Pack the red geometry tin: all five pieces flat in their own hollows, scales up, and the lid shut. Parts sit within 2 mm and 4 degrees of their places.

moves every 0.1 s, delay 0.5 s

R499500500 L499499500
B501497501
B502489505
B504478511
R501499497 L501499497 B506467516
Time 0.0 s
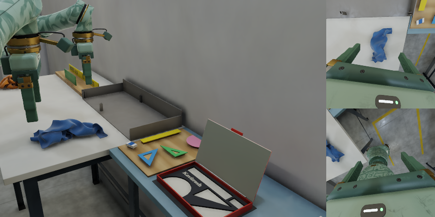C521 R428561404500600500531500405110e429525334 L433572504500600499531499405110e370538532

B507458520
B509450523
B511444526
B512438529
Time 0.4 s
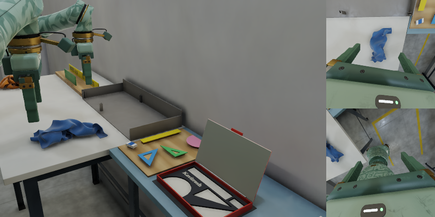C521 R429562403500600499532500405110e431525333 L433572502500600499532499405110e370537531

B512435531
B512435531
B512438529
B512441528
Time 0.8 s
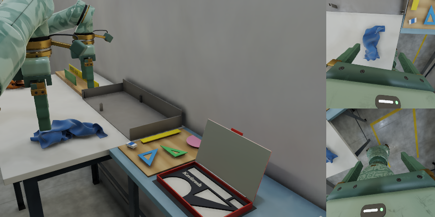C521 R439561392500600500538500408110e444524324 L436572491500600499538499407110e371538517

B510447525
B508453522
B507462518
B505472513
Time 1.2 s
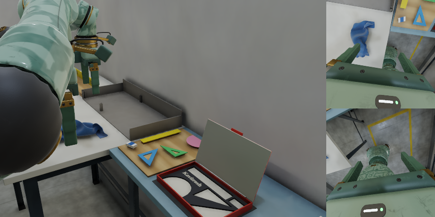C521 R454561377500600500546500411110e465524311 L442572476500600499546499411110e375538496

B503484508
hold
B501498500
B503498499
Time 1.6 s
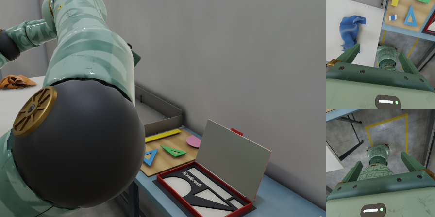C521 R467561367500600500553500415110e483525301 L448572465500600499552499415110e379538479

B506498500
B508497500
B509495500
B511494500
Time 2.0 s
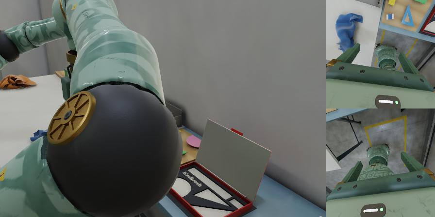C521 R471561365500600500555500416110e490525298 L450572462500600499554499416110e381537473

B514493500
B515492500
B516491500
B518490500
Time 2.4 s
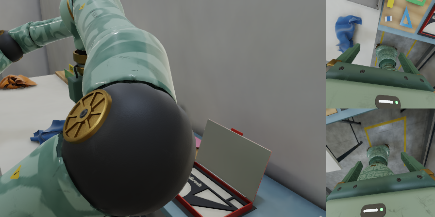C521 R474561365500600500554500416110e493525298 L453572463500600499554499416110e384537474

B520489500
B521489500
B522488500
B522488500
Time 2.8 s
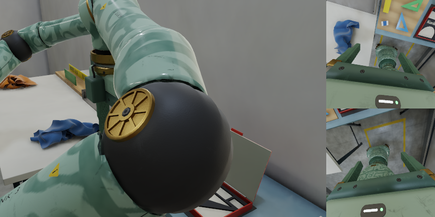C521 R481562366500600500555500416110e499525299 L460572463500600499554499416110e390537474

B523488500
B523487499
B523487500
B523488500
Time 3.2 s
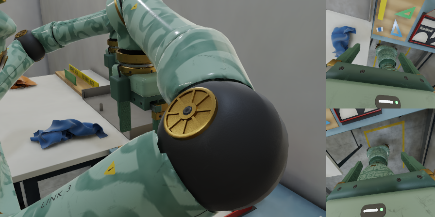C521 R491561367500600500555500416110e509525299 L470572464500600499554499416110e400537475

B523488500
B523488500
B522488500
B521488500
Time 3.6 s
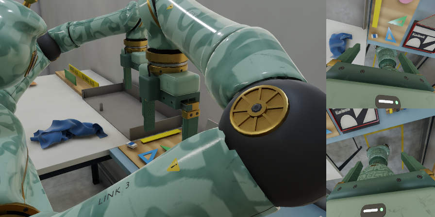C521 R503561367500600500554500416110e520524300 L481572465500600499554499416110e411537476

B520489500
B520490500
B518490500
B516491500
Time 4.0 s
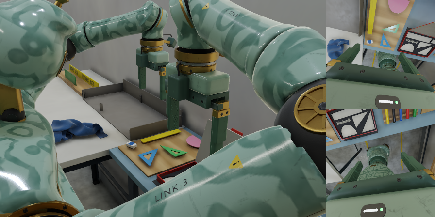C521 R514561368500600500554500416110e531525301 L493572466500600499554499416110e423537477

B514492500
B513493499
B511494500
B509495500
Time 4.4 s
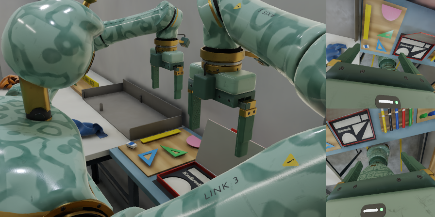C521 R524561369500600500554500416110e542524302 L503572466500600499554499416110e433537478

B507496500
B505498500
hold
hold
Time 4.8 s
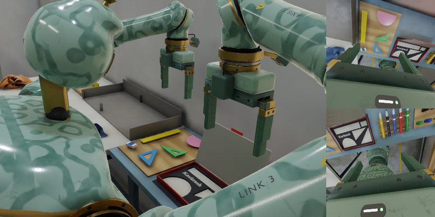C521 R531561369500600500554500416110e549525302 L510572467500600499554499416110e441537478

hold
hold
hold
hold
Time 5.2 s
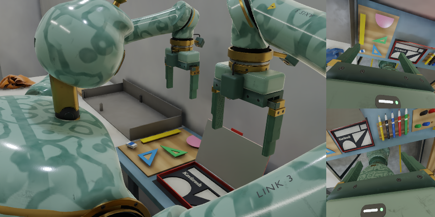C521 R534561370500600500554500416110e553525303 L513572467500600499554499416110e444537478

hold
R500499497500501500500 L495508506500500500460
R501500493500502500500 L490518513500500500460
R502500488500503500500 L484529522500500500460
R504499483500504500500 L481536527500500500461
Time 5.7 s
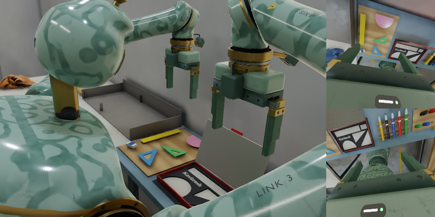C521 R534561370500600500554500416110e553525303 L513572467500600499554499416110e444537478

R505499479500505500500 L479540529
R506500475500506500500 L479541528501500500500
R507500472500506500500 L480541527
R507499471499507500500 L481541527
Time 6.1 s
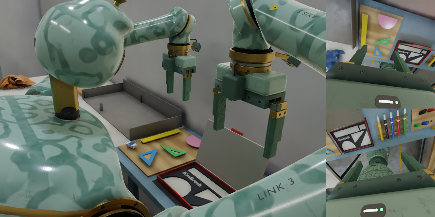C521 R534562368500600500553500415110e553525301 L510578471500600499554499416070e442540480

R507499471499507500500 L483538524
R507499471500507500500 L486534519
R507500472500507500500 L491525512501501500500
R506500474499506500500 L495516506
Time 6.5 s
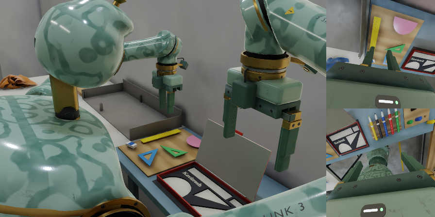C521 R537562358500600500546501411110e553527292 L501596484500600499554500416034e431553486

R506500479499506500500 L496515505
R505499486499505500500 L496515505
R503499491499503500500
R502499495499502499500
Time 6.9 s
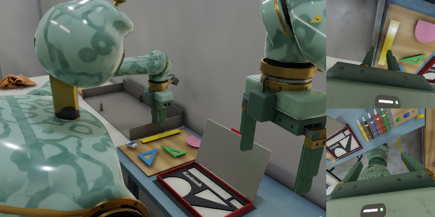C521 R540561345499600501536501407110e551531280 L495611493500600500554499416033e423563488

R501499500
hold
hold
hold
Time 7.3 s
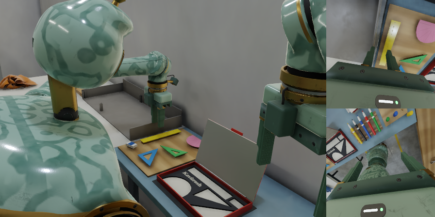C521 R542562335499600501528501404110e548535270 L495611493500600502553501415032e423564488

hold
R499498505
R499498507
hold
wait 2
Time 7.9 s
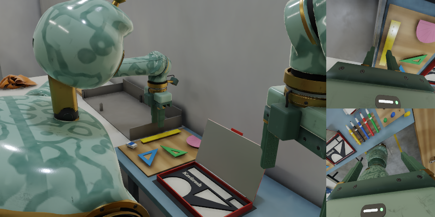C521 R543562334500600500527500404110e547535269 L495611493500600502553501415032e423564488

L498504502498499500500
L499495499
R499498502 L502492494
L506493488
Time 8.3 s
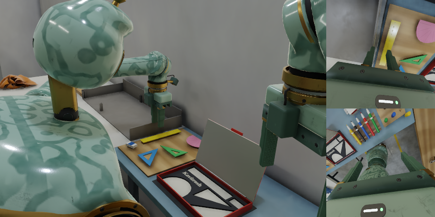C521 R543561335500600500527500404110e548535270 L495611493500600502553501415032e423564488

L508500487
L507508490
L504512494
L501512497
L500508498
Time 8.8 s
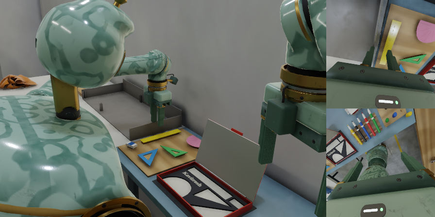C521 R543561336500600500527500404110e548535270 L494610493500600500554500416034e423563488

R500500500
hold
hold
hold
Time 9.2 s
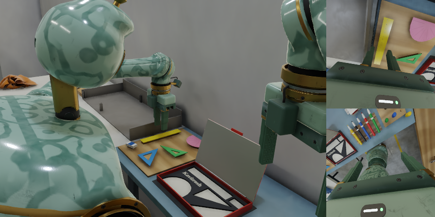C521 R543561336500600500527500404110e547535270 L497612489500600500554500416034e425564488

L500507500
L501515501
L500514500
L500508500
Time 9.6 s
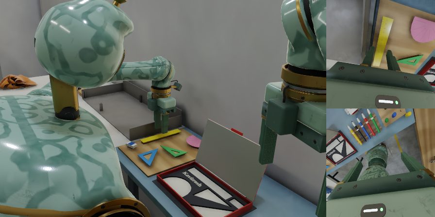C521 R543561336500600500527500404110e547535270 L498615488500600500554500416034e425564488

L499504499
hold
hold
L500499500500500500488
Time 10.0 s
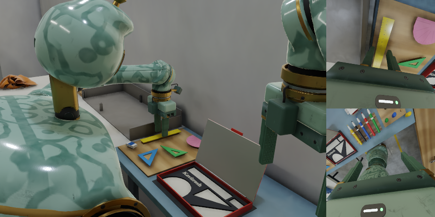C521 R543561336500600500527500404110e547535270 L498619489500600500554500416034e426566488

hold
hold
hold
L500500500500500500496
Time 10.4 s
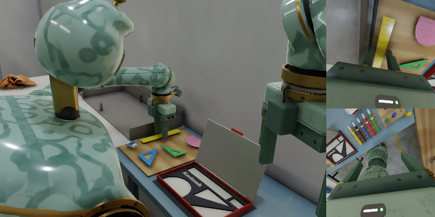C521 R543561336500600500527500404110e547535270 L498620488500600500554500416034e425567488

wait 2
L499494500
L498488498
L492484489500503500500
L487483478501507500500
L489483463500515500500
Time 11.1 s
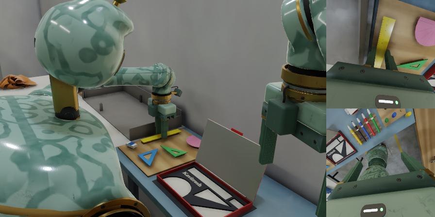C521 R543561336500600500527500404110e547535270 L498620488500600500554500416025e426567488

L495483451500523500500
L503486445500529501500
L510488443500532501500
L515492444500533500500
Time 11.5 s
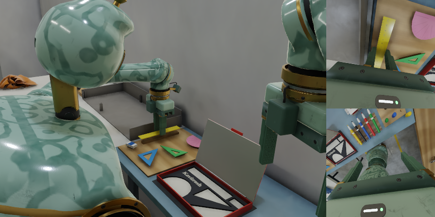C521 R543561336500600500527500404110e547535270 L496615485501600500551500414025e424565488

L519494445500534500500
L523497446501535500500
L527499448501536500500
L531502450501536500500
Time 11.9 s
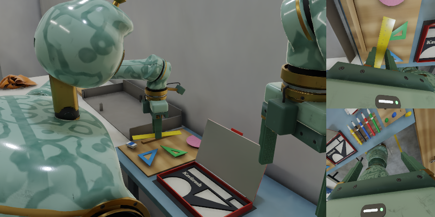C521 R543561336500600500527500404110e547535270 L495608464501600501517501401025e425562488

L534505453501535499500e554512477
L539510460500533499500e551521474
L541514470500529500500e543524474
L535515485501519499500e529522480
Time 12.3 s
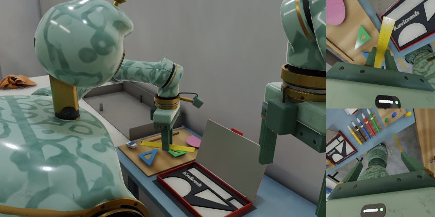C521 R543561336500600500527500404110e547535270 L504606441501600502466503406025e444559485

L526514498501510498500
L514513502500504499500
L505510501
L501505500
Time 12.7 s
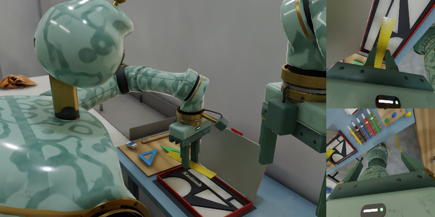C521 R543561336500600500527500404110e547535270 L519609422502600502424503435025e467563475

hold
hold
hold
hold
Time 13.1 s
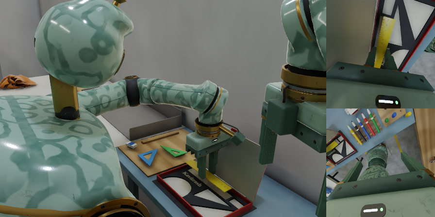C521 R543561336500600500527500404110e547535270 L529615420503600502416504446025e476571469

L498500500
L497502500499501500500
L497507500
L499510500
L500509499
L500505499
L499502500
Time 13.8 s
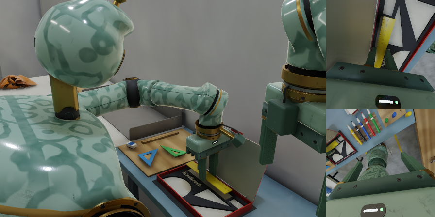C521 R543561336500600500527500404110e547535270 L529616421503600503416504446025e476572469

hold
hold
hold
hold
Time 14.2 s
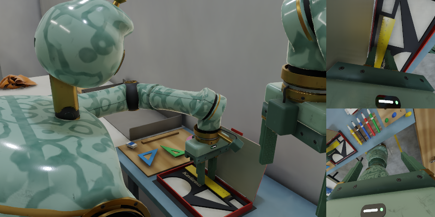C521 R543561336500600500527500404110e547535270 L528620421503600502416504446025e475575469

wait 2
L500499500500500500514
L500499500500500500504
L500500499500500500470
hold
L499500500
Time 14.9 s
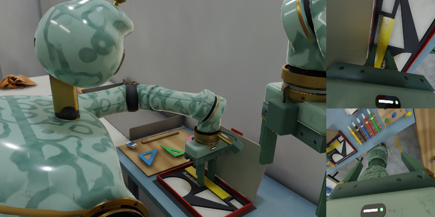C521 R543561336500600500527500404110e547535270 L528621421503600502416504446025e475575469

hold
hold
hold
L500491500
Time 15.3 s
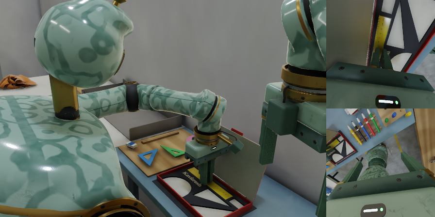C521 R543561336500600500527500404110e547535270 L528621420503600502416504446008e475575469

L498482499
L487479496
L475480497500500500540
L469480510500499501540
L468481525499499501536e467488522
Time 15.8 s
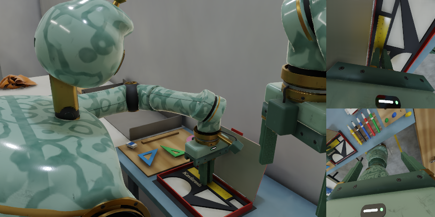C521 R543561336500600500527500404110e547535270 L528621421503600502416504446008e475575469

L473487538499500501500e462498523
L481492546499500502500e463503520
L489497549
L496500551500500502500
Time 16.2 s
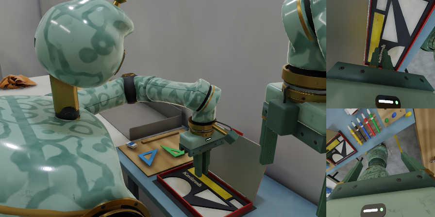C521 R543561336500600500527500404110e547535270 L523612420504600502416504446026e473568471

L503504551
L509507550500500501500
L516510548
L521512544
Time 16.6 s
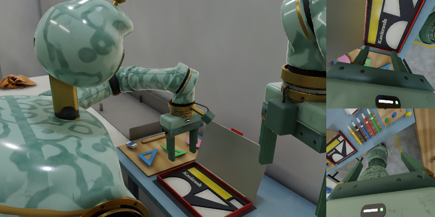C521 R543561336500600500527500404110e547535270 L512606435503600501416503446062e457566481

L524513536
L524512528501500500500
L519509519
L513506511
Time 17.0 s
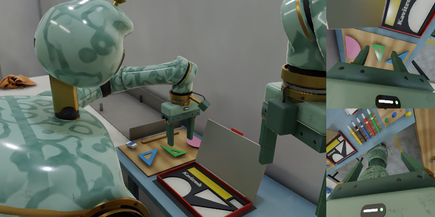C521 R543561336500600500527500404110e547535270 L513608457501600500416500446062e448570485

L507503506e507507496
hold
hold
hold
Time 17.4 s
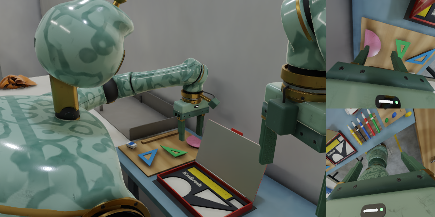C521 R543561336500600500527500404110e547535270 L523613473500600499416500446062e454574483

hold
L499507500
L499513500
L499512500499501500500
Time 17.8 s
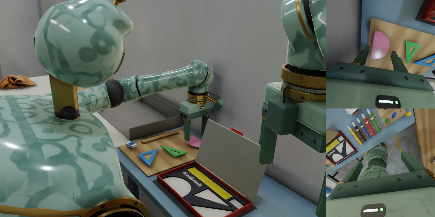C521 R543561336500600500527500404110e547535270 L527615476500600500416500446062e457577481

L499508499
L499504499
hold
L500499500
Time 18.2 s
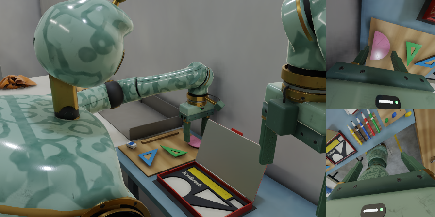C521 R543561336500600500527500404110e547535270 L527617476500600500416500446062e457578481

L500499500500500500488
hold
hold
hold
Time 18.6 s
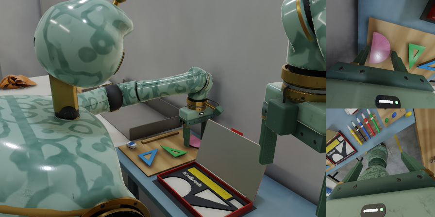C521 R543561336500600500527500404110e547535270 L527620476500600499416500446062e456580481

hold
L499500500500500500496
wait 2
L500494500
L498488498
L488486490500503500500
L477486481500508500500
L470485471500520500500
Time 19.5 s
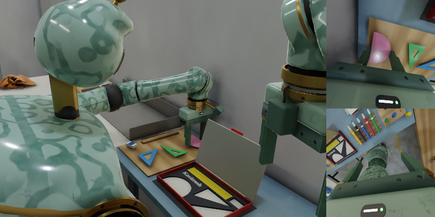C521 R543561336500600500527500404110e547535270 L527620476500600499416500446052e456580481

L469485464499531501500
L475487464499537501500
L481489467499539501500
L486492471499540501500
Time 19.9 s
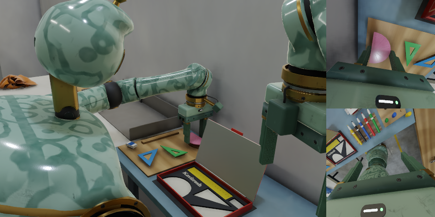C521 R543561336500600500527500404110e547535270 L525617474500600499415500448052e454578482

L489494473499540501500e505497499
L492495474500539501500e506493499
L493496475500539501500e507492498
L494497476499539501500e509495497
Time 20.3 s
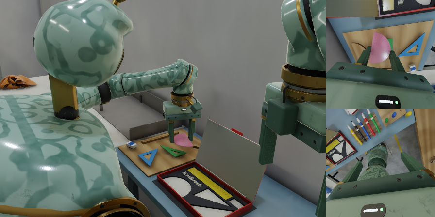C521 R543561336500600500527500404110e547535270 L513610460501600500401501487052e447575485

L496498477499539500500e509496497
L497498479499539500500e510499496
L498498479499539500500e512499495
L499500479498538500500e512499495
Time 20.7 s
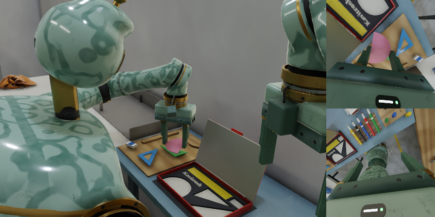C521 R543561336500600500527500404110e547535270 L507608448499600499411500545052e449574484

L500501480498538500500e512500495
L500501481499539500500e513502494
L501502481499539500500e514503493
L503503481499539500500e515503492
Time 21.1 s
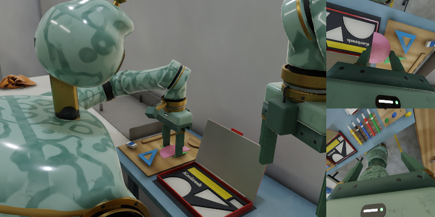C521 R543561336500600500527500404110e547535270 L506607438499600499452500588052e453572483

L504505483499538500500e515505492
L506507485498538500500e514507492
L508510487498536500500e513512491
L510513492499528500500e510515492
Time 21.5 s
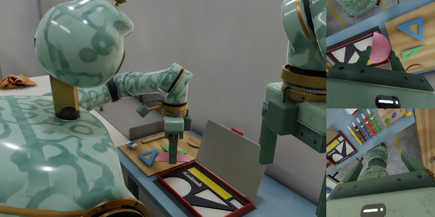C521 R543561336500600500527500404110e547535270 L505607430498600498509502600052e459572481

L510515497499519499500e506514494
L506513500499510499500
L502509501
L500505500
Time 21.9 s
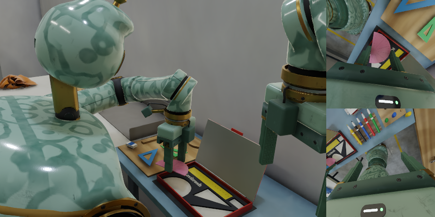C521 R543561336500600500527500404110e547535270 L507610422497600498564504577052e465574477

hold
hold
hold
hold
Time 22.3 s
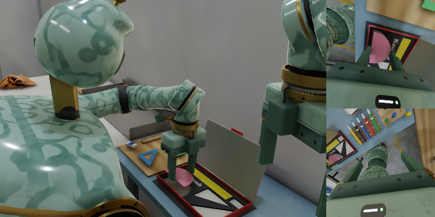C521 R543561336500600500527500404110e547535270 L511616420496600497584505554052e468580474

L500503500
L500507500500500501500
L499508499
L499505499
L500502500
L500500500
